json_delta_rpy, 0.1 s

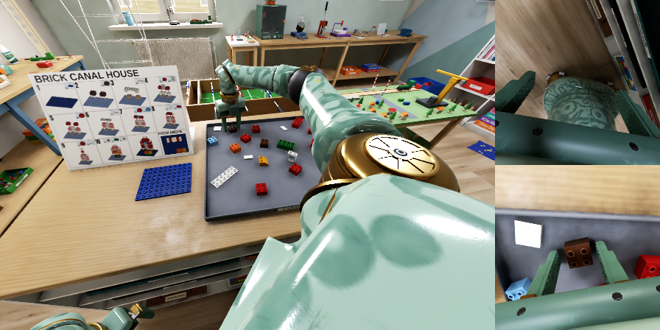R 560 -556 824, 0 1 -100, -54 -84 -1, 49. L 396 109 664, 0 0 -100, 0 -100 0, 110. Base. Head -58 46. Camera 175 -69 1228, 37 -59 -72, -85 -53 0

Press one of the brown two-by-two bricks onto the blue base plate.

{"right": {"grip": 0.23}}
